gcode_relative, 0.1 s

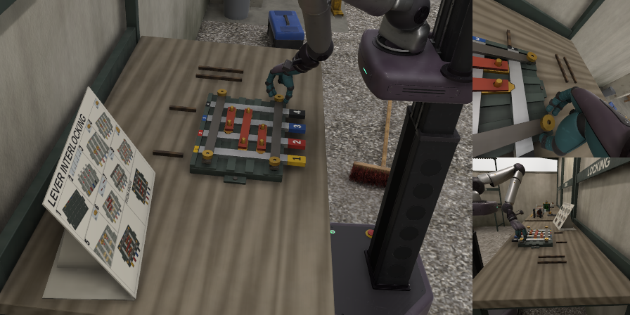R 356 -107 59, 0 0 -100, 71 -71 0, 40, tips 14 19 124, 24 74 125, 7 75 125, -10 41 66, -21 39 60. Base. Camera 513 1410 951, -2 -80 -60, -100 -2 5

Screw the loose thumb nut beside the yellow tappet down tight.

G91 G1 X-0.2 Y0.3 Z0.6 A0.0 B0.0 C0.0 S33.8
M100 (thumb) 1.3 4.9 0.4
M100 (index) 0.0 -4.9 0.0
M100 (middle) 0.0 -3.9 0.0
